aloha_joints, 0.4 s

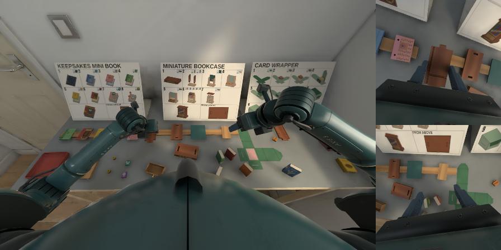R joints 39 55 -40 135 -126 93 44, 408 -204 175, 44 13 -89, 28 -96 0, 75. L joints 25 34 -39 116 -155 91 50, 468 178 65, 45 -2 -89, 7 -100 6, 52. Torso joints 415. Base. Head 0 50. Camera 106 0 539, 65 0 -76, 0 -100 0
[0.441, 0.586, -0.673, 2.029, -2.699, 1.597, 0.875, 0.47, 0.677, 0.960, -0.692, 2.365, -2.207, 1.623, 0.776, 0.68, 0.415, 0.000, 0.000, 0.000, 0.000, 0.868]

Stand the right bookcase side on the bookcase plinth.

[0.400, 0.637, -0.660, 2.134, -2.687, 1.452, 0.791, 0.45, 0.808, 0.765, -0.670, 2.232, -2.008, 1.670, 0.777, 0.31, 0.415, 0.000, 0.000, 0.000, 0.000, 0.868]
